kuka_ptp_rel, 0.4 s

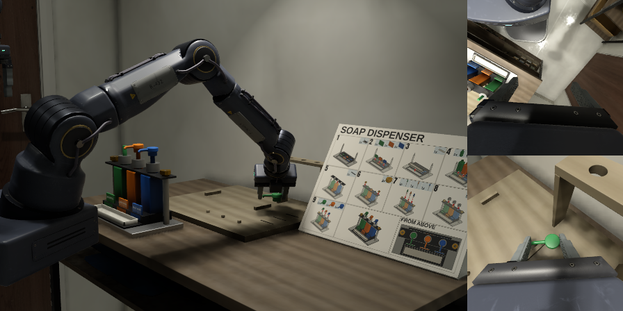R joints 20 58 -29 65 73 45 71, 652 -443 834, 64 28 -72, 41 -91 0, 57. L joints -25 -8 -8 110 -20 84 20, 311 230 1124, 0 0 -100, 0 100 0, 110. Torso joints 519. Base. Camera -790 -903 1192, 92 37 -16, 37 -93 0

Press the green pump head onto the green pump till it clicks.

R: PTP_REL {A1 -0.83, A2 2.65, A3 1.40, A4 -5.82, A5 -8.68, A6 12.41, A7 -4.87}
R: GRIP(52.9)
